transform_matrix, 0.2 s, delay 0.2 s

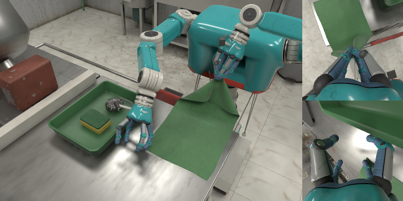R 770 -71 36, 69 13 -72, -63 61 -49, 86, tips 0 -50 123, 49 0 124, 0 50 123, -49 0 123. L 436 62 160, 50 -17 -85, 34 -86 37, 0, tips 0 3 124, 5 0 127, 0 -7 126, -8 0 125. Camera 1172 270 672, -63 -42 -65, -55 83 0
right matrix: -0.372 -0.626 0.685 0.770 -0.786 0.605 0.127 -0.071 -0.495 -0.491 -0.717 0.036; gripper: 0.086; thumb: 0.000 -0.050 0.123; index: 0.049 0.000 0.124; middle: 0.000 0.050 0.123; ring: -0.049 0.000 0.123
left matrix: 0.793 0.343 0.504 0.436 0.479 -0.861 -0.168 0.062 0.377 0.375 -0.847 0.160; gripper: 0.000; thumb: 0.000 0.003 0.124; index: 0.005 0.000 0.127; middle: 0.000 -0.007 0.126; ring: -0.008 0.000 0.125

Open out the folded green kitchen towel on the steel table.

right matrix: -0.373 -0.626 0.685 0.771 -0.785 0.606 0.127 -0.072 -0.494 -0.491 -0.717 0.032; gripper: 0.088; index: 0.054 0.000 0.123; middle: 0.000 0.051 0.123
left matrix: 0.822 0.340 0.457 0.393 0.454 -0.876 -0.165 0.062 0.344 0.344 -0.874 0.087; thumb: 0.000 -0.022 0.105; index: -0.035 0.000 0.095; middle: 0.000 0.029 0.095; ring: 0.029 0.000 0.096
